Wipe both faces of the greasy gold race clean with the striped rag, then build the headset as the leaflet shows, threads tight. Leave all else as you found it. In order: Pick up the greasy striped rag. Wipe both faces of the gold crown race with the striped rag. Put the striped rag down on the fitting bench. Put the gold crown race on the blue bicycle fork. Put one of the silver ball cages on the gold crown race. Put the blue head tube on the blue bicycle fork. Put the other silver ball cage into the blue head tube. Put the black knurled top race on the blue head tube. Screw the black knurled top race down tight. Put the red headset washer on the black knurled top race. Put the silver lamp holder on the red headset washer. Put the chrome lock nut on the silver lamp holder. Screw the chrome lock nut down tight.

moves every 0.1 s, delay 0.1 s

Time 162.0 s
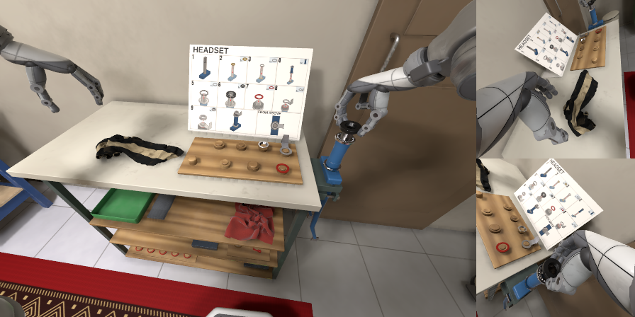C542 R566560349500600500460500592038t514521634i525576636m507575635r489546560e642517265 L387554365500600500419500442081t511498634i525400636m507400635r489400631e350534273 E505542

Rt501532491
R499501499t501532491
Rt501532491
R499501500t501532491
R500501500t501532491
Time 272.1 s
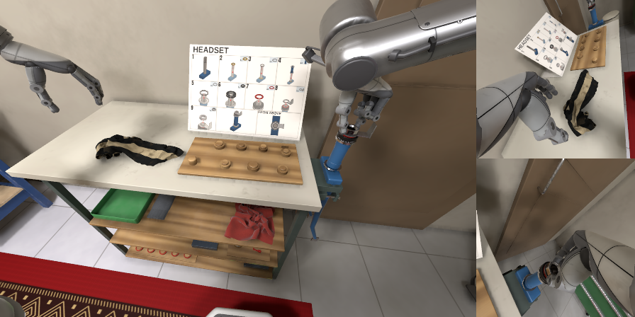C542 R566561349508600495593495536016t515528634i516571635m507549568r489547560e607489290 L387554365500600500419500442081t511498634i525400636m507400635r489400631e350534272 E505542

R500499497499489500500t500500501i500501500
R500500497500466500500t500499500i499501500
R501501497500447500500
R502501497500438500500t500499499i500499499e553526458
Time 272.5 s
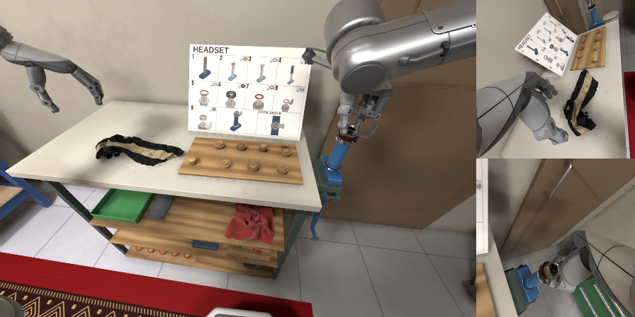C542 R566561349509599495584495554019t515527634i516575636m507549568r489547560e612490287 L387554365500600500419500442081t511498634i525400636m507400635r489400631e350534272 E505542

R501501497500436500500t499497499i500502499
R501501497500435501500t499495499i500505499m500499505r500498504
R501501497500437501500t499496500i500506500m500498508r500499505e539529452
R503501498501441502500t500499501i501503500m500499509r500499506
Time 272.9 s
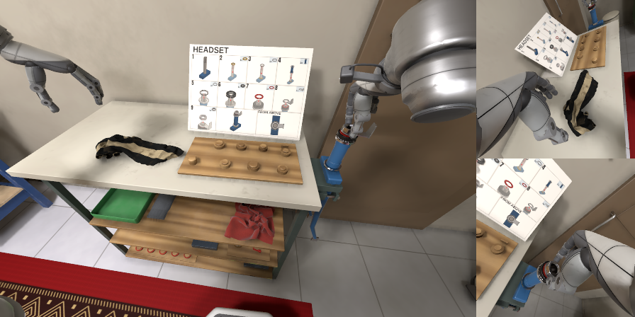C542 R566561349510599503512496599023t514523633i516577635m507548569r489546561e632502271 L387554365500600500419500442081t511498634i525400636m507400635r489400631e350534273 E505542

R502500499501445502500m500500507r500499506
R502500499501449502500i500499500m500500505r500499505
R502500500500451501500r500498504
R501500500500458501500e501509512
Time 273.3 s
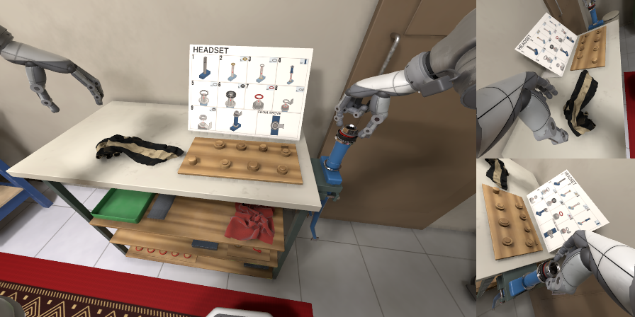C542 R566561348505599509439496579025t514522634i516580635m507547579r489544569e640508259 L387554365500600500419500442081t511498634i525400636m507400635r489400631e350534273 E505542

R499499499500474502500
hold
hold
R501501499
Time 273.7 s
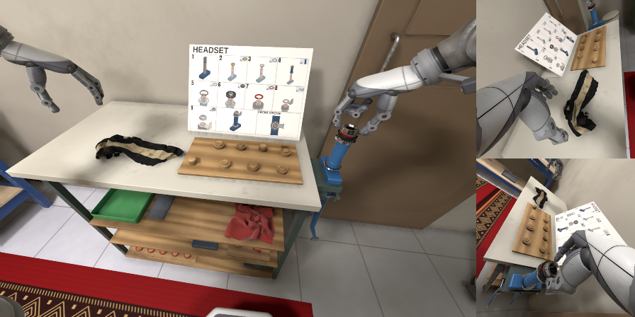C542 R566561348500600510413495549025t514522634i516580635m507547580r489543571e640511262 L387554365500600500419500442081t511498634i525400636m507400635r489400631e350534272 E505542

Rt500503500i500498500
Rt501505500i500496500
R501501499500501500500t501505500i500496500
R500501499501503500500t501505500i500496500
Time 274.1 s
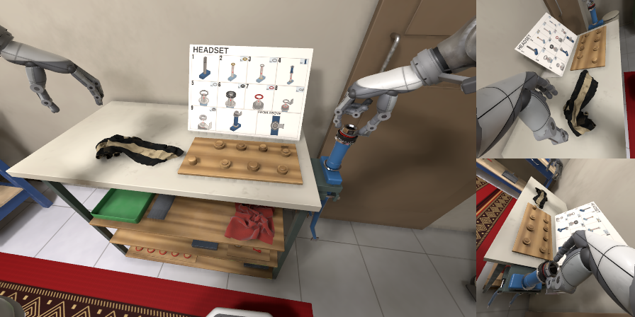C542 R566561348500600510413495549023t514524634i516578635m507547580r489543571e640511262 L387554365500600500419500442081t511498634i525400636m507400635r489400631e350534273 E505542

R500502499500509500500t501505500i500496500
R500502499500525500500t501505500i500496500
R500502499500539500500t500503499i500498499
R498502499501548500500t501514496i502485496m500500498r500501498
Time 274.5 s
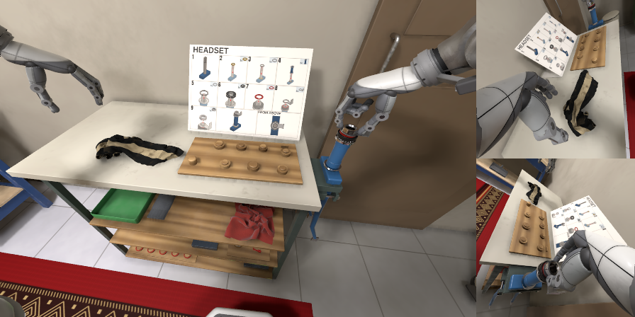C542 R567561349503600509427496568018t515527635i516576636m507547580r489543571e641510260 L387554365500600500419500442081t511498634i525400636m507400635r489400631e350534273 E505542

R498501499501552500500t503525492i504475492m500500496r500500497
R498500500501556500500t503530489i505470489r500500497e485486527
R498500500501560500500t503530490i504471490m500500497r500500497
R498500500501562499500t503530490m500500497r500500497e463472549
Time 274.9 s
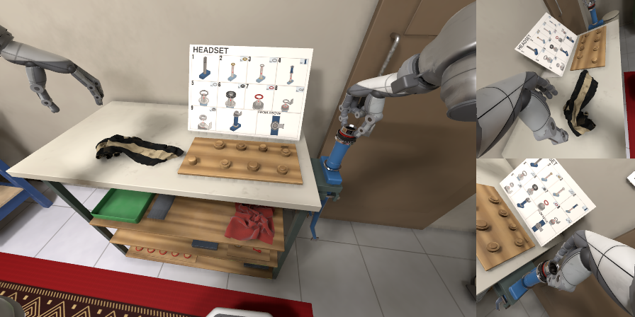C542 R567561349508600504493496600015t515529634i519573635m507547576r489543568e635506269 L387554365500600500419500442081t511498634i525400636m507400635r489400631e350534273 E505542

R498500501501563499500t503530489m500500497r500500497
R499500501501563498500t503531489m500500497r500501497e447469550
R500500501500563498500t503531489m500500497r500501497
R500500501500554498500t503531489i505473490m500500497r500501497e446470532
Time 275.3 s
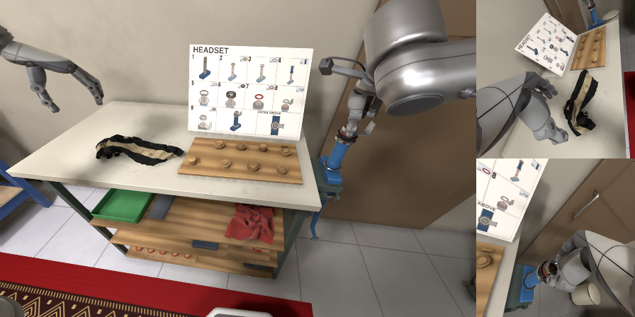C542 R566561349508600498564496577015t515528634i516572635m507547573r489544565e622497283 L387554365500600500419500442081t511498634i525400636m507400635r489400631e350534273 E505542

R500500500500532498500t503531489m500500497r500501497
Rt503531489m500501497
R501500500t503530489r500501499
Rt503531489m500501499r500501499
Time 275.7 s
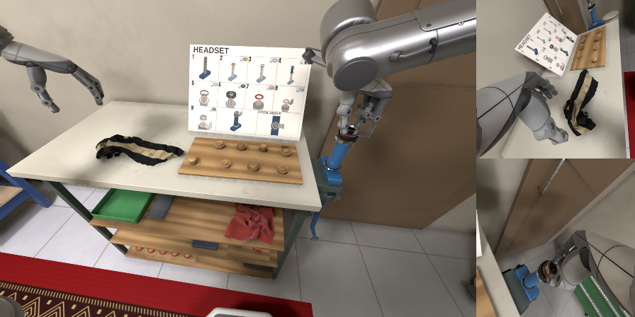C542 R566561348508599494593495537015t515529634i518572635m507547569r489545561e608490291 L387554365500600500419500442081t511498634i525400636m507400635r489400631e350534273 E505542

R501501499500500500500t503531489m500501499
Rt503531489
Rt503531489
Rt504531489
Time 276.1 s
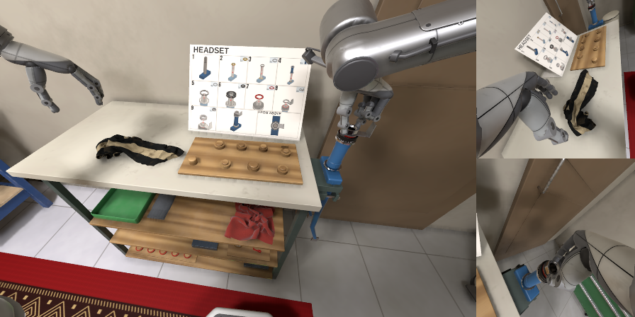C542 R567561348508599494593495537016t515529634i518572635m507549567r489546560e608490291 L387554365500600500419500442081t511498634i525400636m507400635r489400631e350534273 E505542

R501501499t504531489
Rt504531489
Rt504531489
Rt504531489
Rt504531489
Rt504531489
Rt504531489
Rt504531489
Rt504528490i502475491
R501500500t502513497i500488497
R500500501500498500500t500499500i501500500
R500500500500482500500i501501500
R500500499501459501500
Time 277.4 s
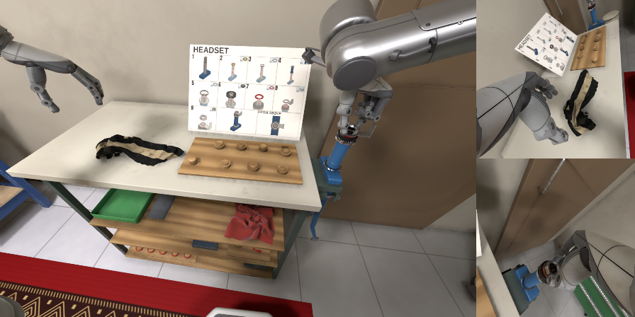C542 R566561348508599493592495538017t515528634i518573635m507549567r489546560e608490291 L387554365500600500419500442081t511498634i525400636m507400635r489400631e350534273 E505542

R501500498501443501500t500500499i500500499e548521464
R502500497501439501500t500499500i500501500
R502501497500438500500t500496499i500505500m500499502r500499502
R501501497500438501500t499495500i499505501m500499506r500499506e543530451
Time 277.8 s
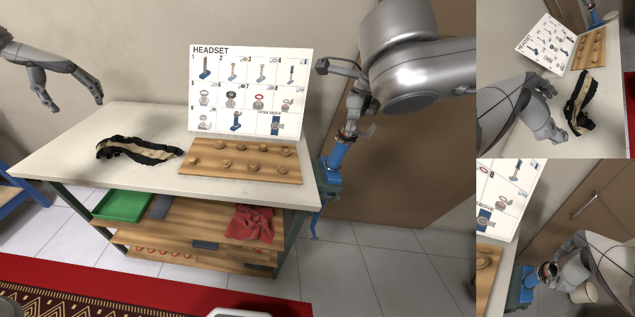C542 R566561349510599500548495588020t514526634i519575635m507549567r489546560e625497279 L387554365500600500419500442081t511498634i525400636m507400635r489400631e350534273 E505542

R501500498501440501500t499497500i498503500m500499506r500499506
R502500498501443502500m500500507r500499506
R502500498501447502500m499500506r500499505
R502500499501450502500m499500506r500499505
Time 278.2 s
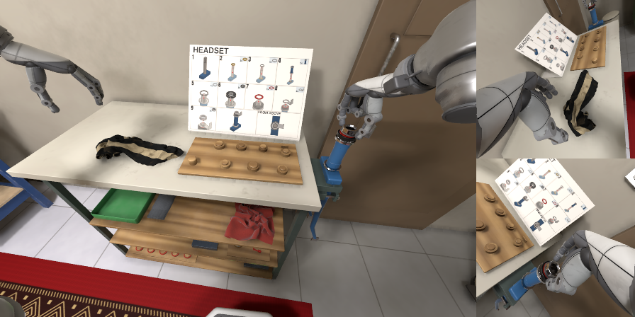C542 R566561348508599507467496594026t514521634i517579635m507547574r489545566e638508262 L387554365500600500419500442081t511498634i525400636m507400635r489400631e350534273 E505542

R502500500500453501500
R501500500500468502500m500500502
R499500499500485502500
Rt500501500
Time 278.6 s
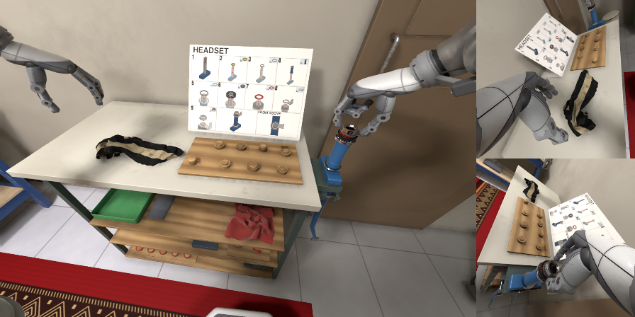C542 R566561349501599510417495556026t514521634i517580635m506547580r489544571e640510260 L387554365500600500419500442081t511498634i525400636m507400635r489400631e350534272 E505542

hold
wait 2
Rt501503500i500498500
R500500500500501500500t501505500i500496500
R500500500500502500500
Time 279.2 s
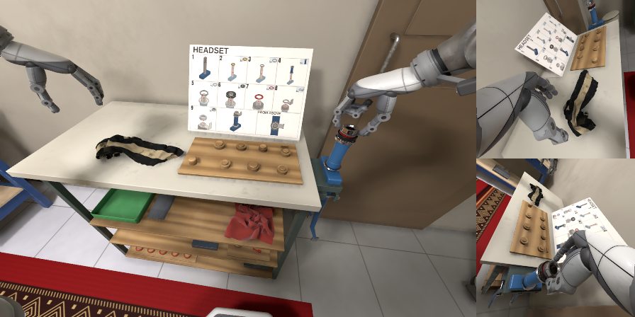C542 R566561348500600510417495555025t514522634i517580635m507547580r489544571e640510261 L387554365500600500419500442081t511498634i525400636m507400635r489400631e350534273 E505542

R500501499500506500500t501504500i500496500
R501501499500521500500t501504500i500496500
R500501499500537500500t500499500i500496500
R499501498501548500500t500503499i500496499
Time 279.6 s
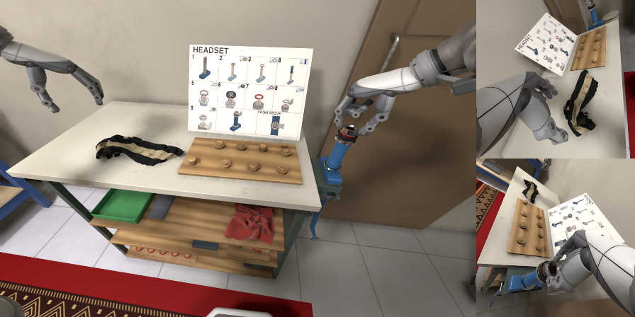C542 R567561349503600509429496571019t515526634i517576636m507547580r489544571e640510259 L387554365500600500419500442081t511498634i525400636m507400635r489400631e350534272 E505542

R498501499501553500500t501515496i501486496m500500498r500500498
R498501500501556500500t502527492i503475492m500500496r500500497
R499500501501559499500t503529490i504471489r500500497
R499500501501562499500t503529490i504472490m500500497r500500497e462472550
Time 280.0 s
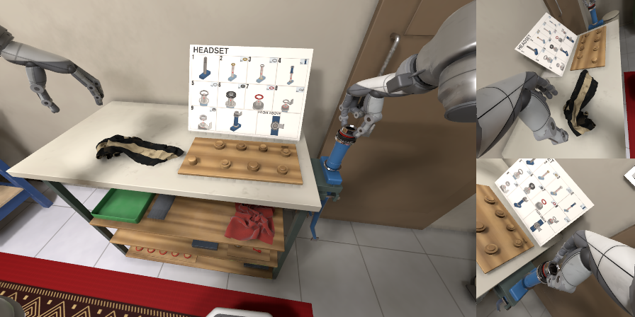C542 R566561349507600505486496599016t515528633i517573635m507547578r489544570e637507265 L387554365500600500419500442081t511498634i525400636m507400635r489400631e350534273 E505542

R500500501501563499500t503530490m500500497r500500497
R500500500500563499500t503530490m500500497r500500497e447470549
R500500500499562498500t503530489m500500497r500500497e443470542
R500500500499555498500t503530490m500500497r500501497e441465529
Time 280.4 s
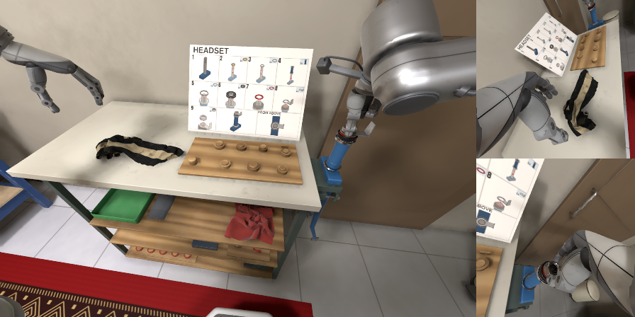C542 R566561349508600497574496567015t515528634i516572635m507547573r489544565e615494288 L387554365500600500419500442081t511498634i525400636m507400635r489400631e350534273 E505542

R500500499500534498500t503530490m500500497r500501497
R501499499t502529490m500500497r500501497
R502500499500502499500t502529490i505471489m500501497r500501498
R501500499t502529490r500501498
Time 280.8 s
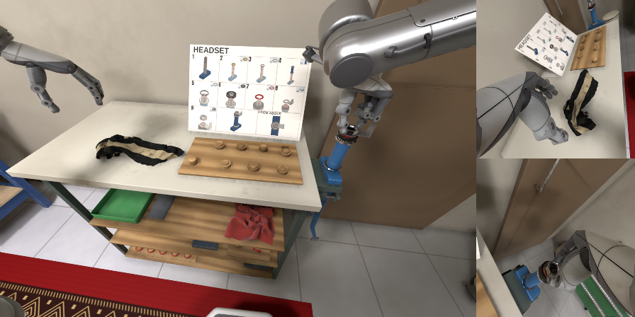C542 R566561349507600494594495532015t515529634i516573635m507547570r489545562e606488291 L387555365500600500419500442081t511498634i525400636m507400635r489400631e350534272 E505542

Rt501520494i503481494r500501499
Rt500505499i501495499m500499501r500500501
R501500499500492500500t500499500i500501500r500499501
R501500499500470500500e522506484
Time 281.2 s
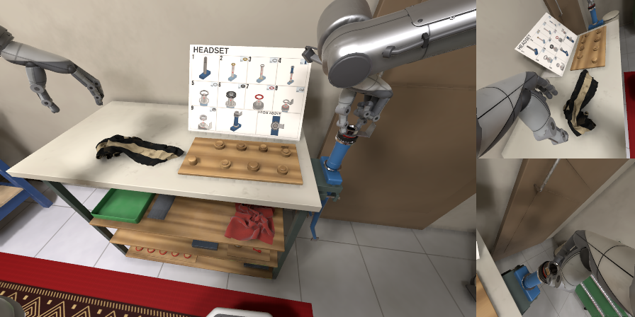C542 R566561349508599493594495533016t515528634i516573635m507548569r489546561e607488290 L387554365500600500419500442081t511498634i525400636m507400635r489400631e350534272 E505542

R501500498500449500500t500499500
R501501497500438501500i500501500
R502501497500436501500t500498500i500503500e555530454
R502501497501436501500t499496500i500505500m500500504r500499504
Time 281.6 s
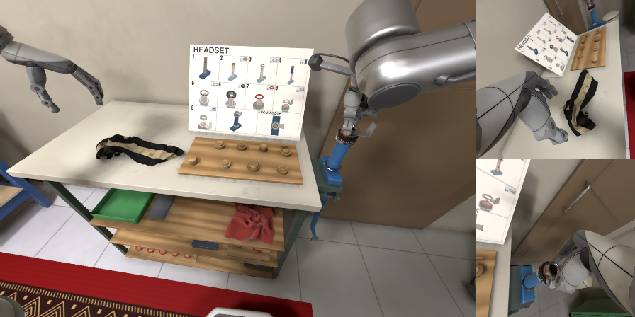C542 R566561349510599499551496586020t514525634i516576635m507547569r489545561e625496277 L387554365500600500419500442081t511498634i525400636m507400635r489400631e350534273 E505542

R501501497501438501500t499495500m500500507r500499506
R502501497501440501500t500497500i501501500r500499506e531525457
R502500498501443502500t500499500m500500506r500500506
R502499499501447502500t500501500m500500504r500500504
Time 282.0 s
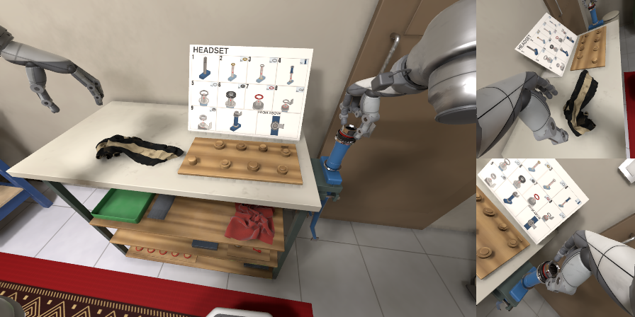C542 R566561348509599506478496597026t514521634i516580635m507547575r489544567e637505264 L387554365500600500419500442081t511498634i525400636m507400635r489400631e350534273 E505542

R502500500500451502500m500500503
R501500500500459501500m500500502e501507508
R500500500500475502500
hold
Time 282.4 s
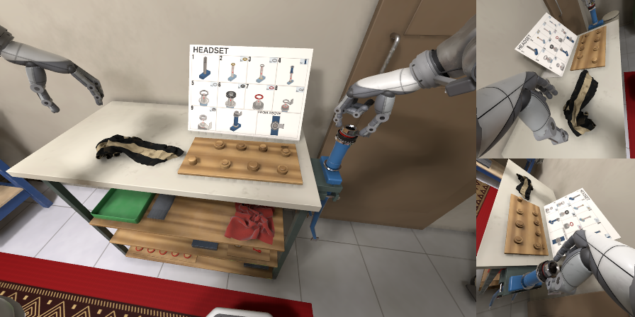C542 R566561349502599510418496558025t514522634i517579635m507547580r489544571e640509261 L387554365500600500419500442081t511498634i525400636m507400635r489400631e350534273 E505542

hold
R500501498500500500500
Rr500500501
Rt500502500i499498500
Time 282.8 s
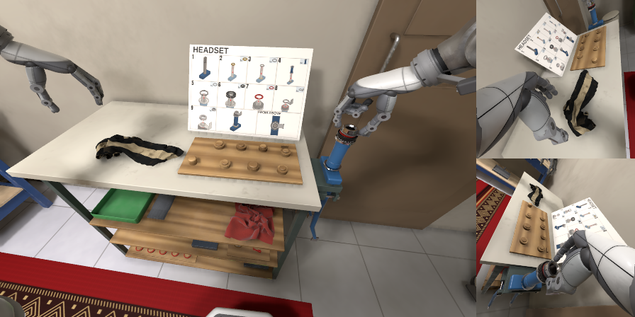C542 R566561349501600510417495555025t514522634i517579635m507547580r489544571e640509261 L387554365500600500419500442081t511498634i525400636m507400635r489400631e350534273 E505542

Rt501505500i500496500
R500501499500501500500i500496500
R500501499500503500500t501505500i500495500
R500501499500509500500t501504500i500496500
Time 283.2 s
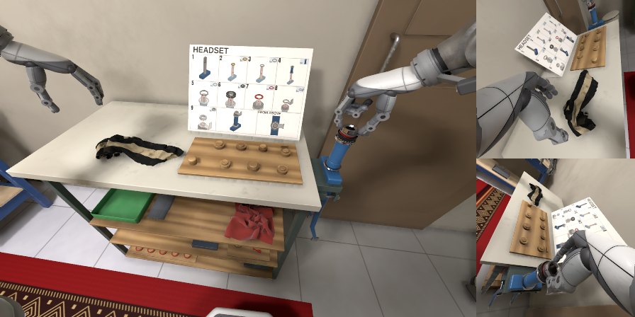C542 R566561349501600510417495556020t514525634i517576635m507547580r489544572e640509261 L387554365500600500419500442081t511498634i525400636m507400635r489400631e350534273 E505542

R500502499500525500500t500501500i500499500
R499502498500539500500t501513497i502487497m500500498r500500498
R498501498501548500500t502524493i503476493m500500496r500500497
R498500499501553500500t503530490i504470489r500500497
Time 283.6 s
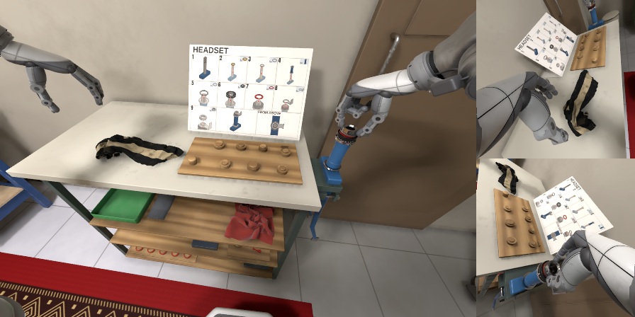C542 R566561348505600508445496583016t515528634i517574635m507547579r489544571e640509259 L387554365500600500419500442081t511498634i525400636m507400635r489400631e350534273 E505542

R499500500501557500500t502528490m500500497r500500497e480482532
R499500500501560499500t503529490i505470489m500500497r500500497
R500500500501562499500t502529490m500500497r500500497e458469549
R500500501501563499500t502529490m500500497r500500497
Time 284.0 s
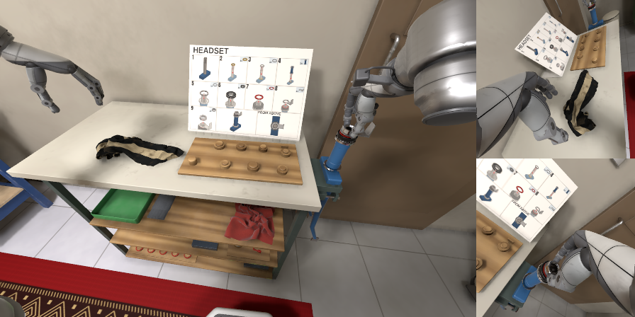C542 R566561348509600501533496594015t515529634i519573635m507547574r489544566e629500275 L387554365500600500419500442081t511498634i525400636m507400635r489400631e350534273 E505542

R500500501500563499500t503529489m500500497r500501497e444470548
R500500500499563498500t503530489m500500497r500501497
R500500500499552498500t503530489m500500497r500501497e450477530
R500500499500528498500t503530489m500501497r500501497
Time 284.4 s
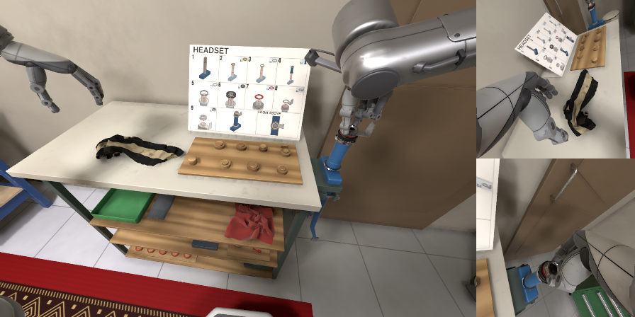C542 R566561349507600495589496546015t515529634i520572635m507547571r489545563e614492288 L387554365500600500419500442081t511498634i525400636m507400635r489400631e350534273 E505542

R500500499500509499500t503530489
Rt504530489r500501499
R500500499t504530489m500501499
Rt502517496i500483495
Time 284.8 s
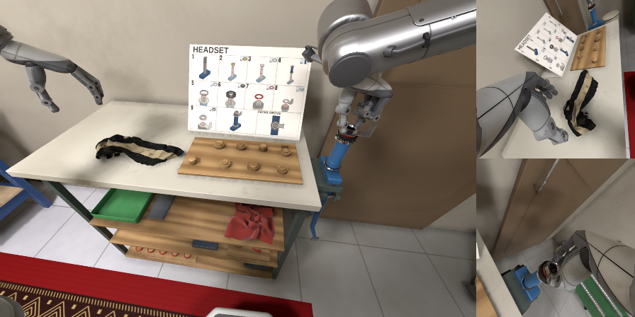C542 R566561349508599493595495532015t515529634i520572635m507548568r489546560e606488291 L387554365500600500419500442081t511498634i525400636m507400635r489400631e350534273 E505542

Rt500501500i500498500m500500501
R500500499500488500500t500499500i501500500m500499501
R500500499500465500500i501500500
R501501498500446501500t500499500i501500500e545517468
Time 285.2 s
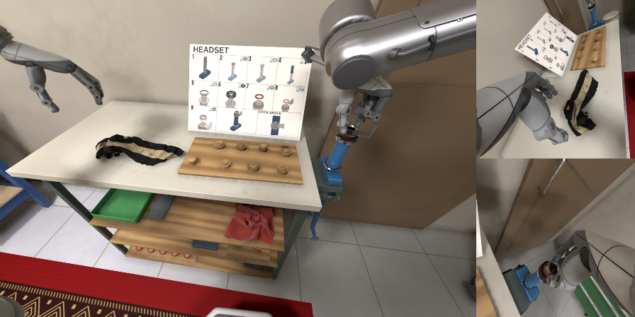C542 R566561349509599495586495551018t515527634i520576636m507548569r489546560e611490288 L387554365500600500419500442081t511498634i525400636m507400635r489400631e350534272 E505542

R501501497500438501500
R502501496500436501500t499497499i500503499
R502501497501436501500t499495499i498505499m500499505r500498505e549533450
R502501497501438501500t499496500i498506499m500500506r500497507
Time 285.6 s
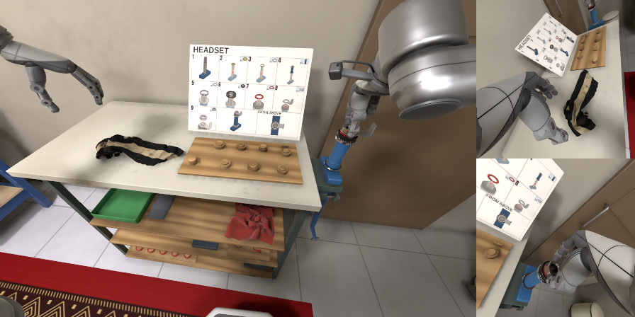C542 R566561349510599502515496599022t514524633i519578635m507547570r489546561e631501271 L387554365500600500419500442081t511498634i525400636m507400635r489400631e350534273 E505542

R502501497501441501500i497503500m500500507r500497507
R502501498501444502500i498500500m500500506r500499506
R502500500500449502500m500500505
R502500500500452502500
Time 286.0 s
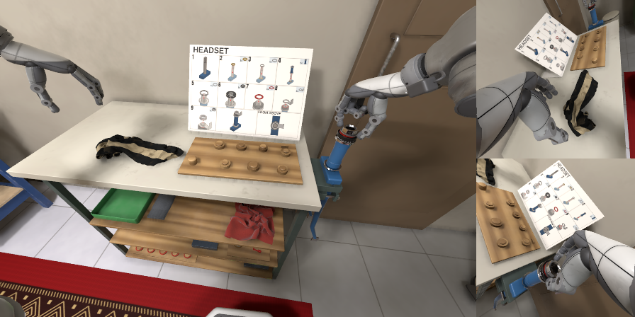C542 R566561348506599509448496585026t514522634i517580635m507547577r489543569e639508261 L387554365500600500419500442081t511498634i525400636m507400635r489400631e350534273 E505542

R501500500500462502500
R500500499500479502500m500500501r500500501
R500500499500493501500
hold
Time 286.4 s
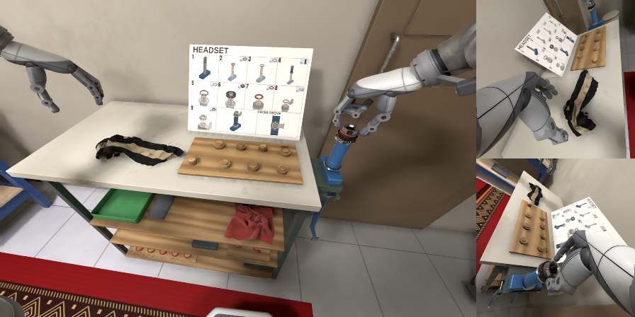C542 R566561348501599510416495555026t514522634i516580635m507547580r489543571e640509260 L387554365500600500419500442081t511498634i525400636m507400635r489400631e350534273 E505542

Rt500501500
Rt501503500i500498500
R500501499500501500500t501504500i500496500
R501501499500502500500t501504500
R500501499500503500500t501504500i500496500
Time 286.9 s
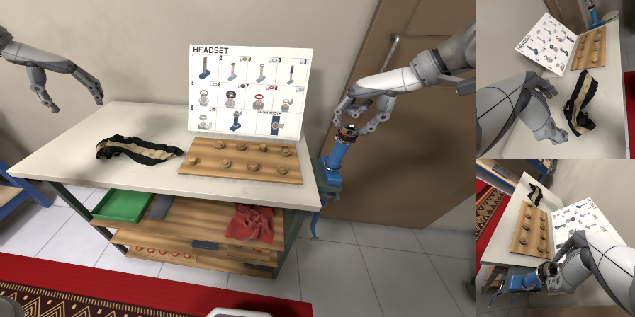C542 R566561348501599510417495555022t514524634i517577635m507547580r489543571e640509260 L387554365500600500419500442081t511498634i525400636m507400635r489400631e350534273 E505542

R501501500500511500500t501504500i500496500
R500502500500528500500i500496500
R499501499500541500500t500499500i499500500
R498501498501549500500t501509498i501490498m500500499r500501499
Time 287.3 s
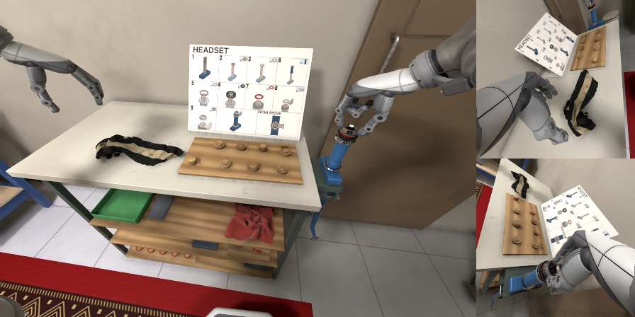C542 R566561349504600509434496575019t515526634i516575636m507547580r489543571e640509259 L387554365500600500419500442081t511498634i525400636m507400635r489400631e350534273 E505542

R498501499501554500500t502521494i503479494m500500497r500500497
R499501500501558500500t503531490i505470489m500500496
R499500501501561500500t502529490r500500497e468475545
R500500501501563499500t503530490i504471489m500500497r500500497
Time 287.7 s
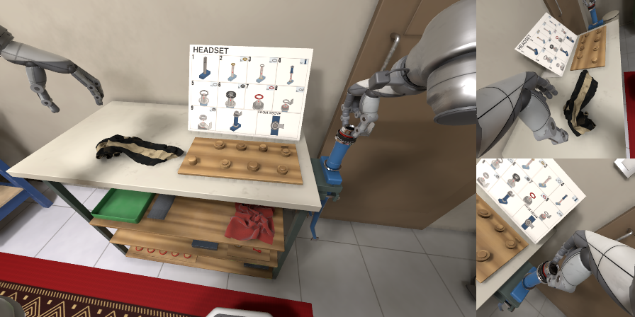C542 R566561349508600504505496600015t515529634i518572635m507547577r489543569e636506266 L387554365500600500419500442081t511498634i525400636m507400635r489400631e350534273 E505542

R499500500500563498500t503530489i502472489m500500497r500500497e449468551
R499500500499563498500t503530489m500500497r500500497
R499500501499562498500t504530489m500500497r500501497e441470540
R500500500500547498500t504530489m500500497r500501497e451473524
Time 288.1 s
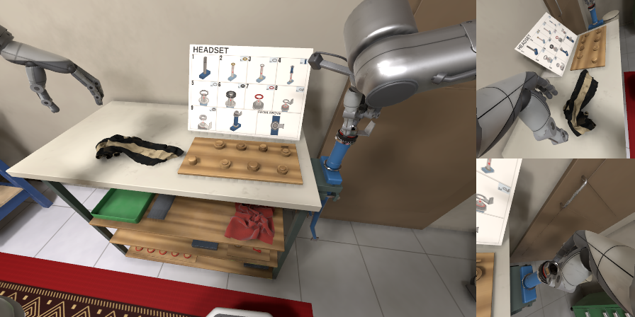C542 R566561349508600496580496560015t515529634i517572635m507547573r489543565e618494285 L387554365500600500419500442081t511498634i525400636m507400635r489400631e350534273 E505542

R500499498500524498500t504530490m500500497r500501497
R501500498500507499500t504530490m500500497
Rt504529490m500501497r500501498
Rt503528490i504473490
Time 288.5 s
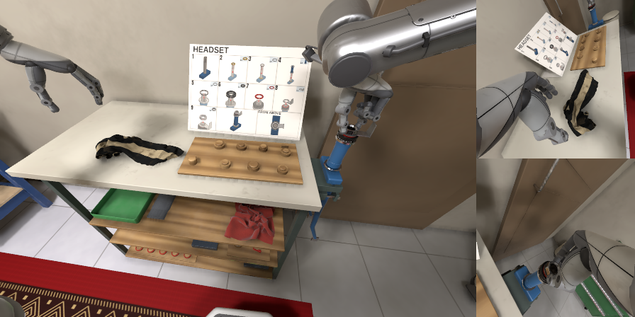C542 R566561349507600494595495532015t515529634i516572635m507547569r489545562e606488291 L387554365500600500419500442081t511498634i525400636m507400635r489400631e350534272 E505542

Rt501514497i502487497m500501500
R500500499500498500500t500499500i501500500m500499502r500499501
R500500498500483500500i500501500
R501500498500460500500t500499500e531510479
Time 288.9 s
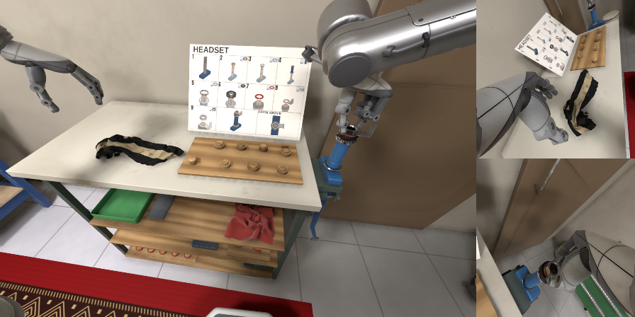C542 R566561349508599494592495540018t515528634i516575635m507547570r489544561e608488290 L387554365500600500419500442081t511498634i525400636m507400635r489400631e350534272 E505542

R501501498500444500500t500499500i500499500
R501501497500438501500t500499500i501500500
R502501497500437501500t499496500i500504500m500500501r500500501e553531453
R502501497501436501500t499495500i500505500m500500505r500499505
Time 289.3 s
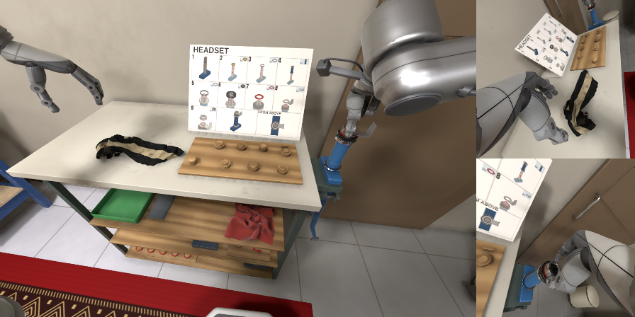C542 R566561349511599501533496594020t514525634i516576635m507547570r489544562e627498275 L387554365500600500419500442081t511498634i525400636m507400635r489400631e350534273 E505542

R502501497501438501500t499496500i500504500m500500507r500499506
R502501498501442502500t500499500i500501500m500500507r500499506
R502500499501446502500i500499500m499500505r500500505e515512473
R502500500500450502500
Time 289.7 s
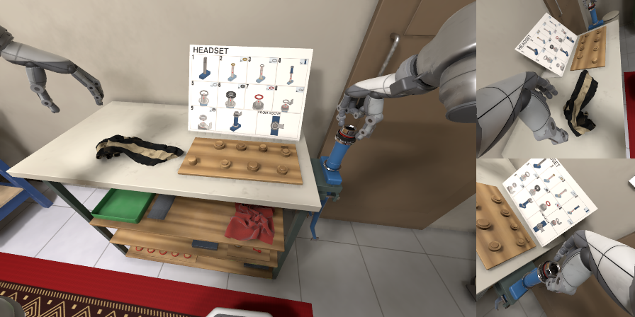C542 R566562348507599508453496588026t514522634i516580635m507547578r489543569e639507260 L387554365500600500419500442081t511498634i525400636m507400635r489400631e350534273 E505542

R502499500500452501500m500500502
R501500500500464502500e501508508
R500500499500482502500
hold
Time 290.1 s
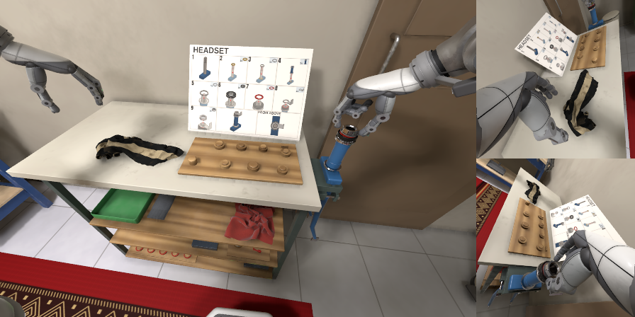C542 R566561349501599510417495556025t514522634i516580635m507547580r489543571e640508260 L387554365500600500419500442081t511498634i525400636m507400635r489400631e350534273 E505542

R500500499
Ri500499500
Rt500503500i500496500
R501501499500501500500t501504500i500495500
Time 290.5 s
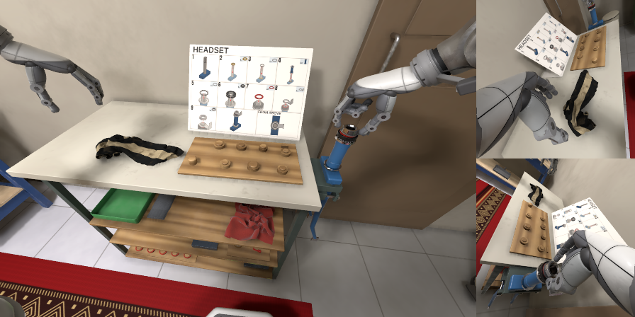C542 R566561349501600510416495555025t514522634i516579636m507547580r489543571e640509261 L387554365500600500419500442081t511498634i525400636m507400635r489400631e350534273 E505542

R501501499500502500500t501504500i500494500
R500501499500503500500t501504500i500494500
R500501499500514500500t501504500i500499500
R500501499500531500500t500501500i500497499
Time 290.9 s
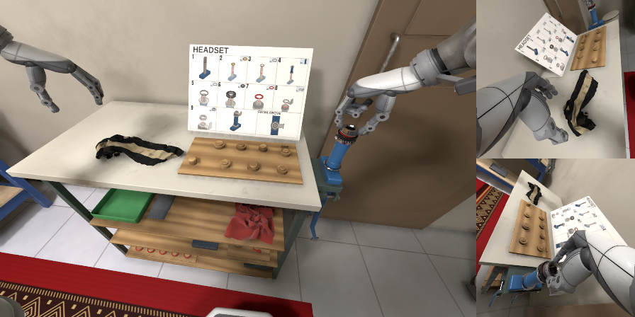C542 R566561349501600510419495558019t514525634i516574636m507547580r489543571e640509261 L387554365500600500419500442081t511498634i525400636m507400635r489400631e350534273 E505542

R499501498501544500500t501512497i502486496m500500498r500500499
R498501499501551500500t502523493i504474492m500500496r500500497
R498501500501555500500t503530490i505469488
R499500500501559500500t502528491m500500496r500500497e476480537
